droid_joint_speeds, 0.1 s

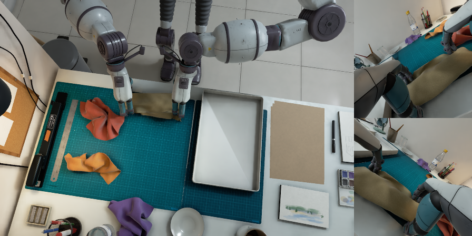R joints 25 40 -37 117 15 -66 39, 568 -161 24, 1 2 -100, 99 17 2, 74, tips 22 11 153, 30 105 154, 6 106 154. L joints 56 39 -81 117 9 -80 84, 543 42 24, 1 -1 -100, -100 -4 -1, 84, tips 22 -6 153, 30 -111 155, 6 -110 154. Torso joints 529. Base. Camera 924 78 1038, -29 -3 -96, -14 99 1

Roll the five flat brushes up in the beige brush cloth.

[0.00, 0.00, 0.00, 0.00, 0.00, 0.00, 0.00, 0.40, -0.011, -0.033, 0.001, 0.000, 0.021, 0.010, 0.000, 0.000, 0.000, -0.01, 0.01, 0.00, 0.03, -0.02, -0.02, 0.01, 0.36, 0.001, -0.017, 0.001, 0.000, 0.000, 0.000, 0.000, 0.024, 0.000, 0.000, 0.000, 0.000, 0.00]
